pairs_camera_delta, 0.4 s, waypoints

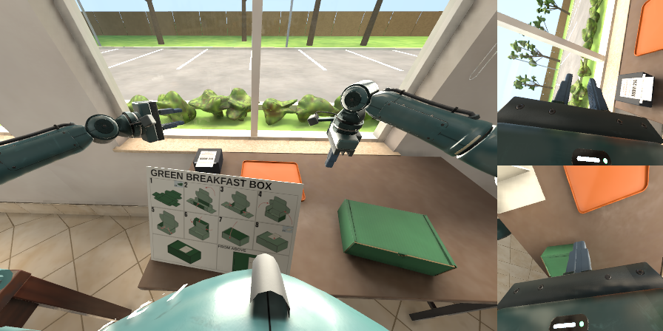R 257 -8 527, -1 74 67, 17 -66 73, 0. L -235 -163 556, 60 -36 71, 0 89 45, 30. Base. Head 5 42. Camera 570, 0 -74 -67

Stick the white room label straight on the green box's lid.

R: position x=+0 y=+0 z=+0 | L: position x=+0 y=+0 z=+0 | base forward=+3 left=+23 turn_left=+0.9
